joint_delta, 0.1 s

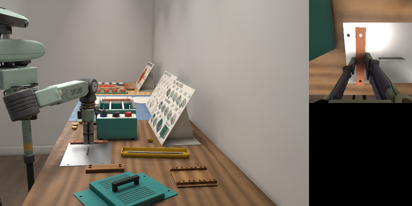R joints 53 102 -73 142 -69 91 63, 493 101 34, 0 0 -100, 46 -89 0, 23. Torso joints 617. Base. Camera 1199 -1028 473, -32 93 -20, 94 33 2

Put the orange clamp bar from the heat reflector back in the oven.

R497529568466570532490490 B500500500
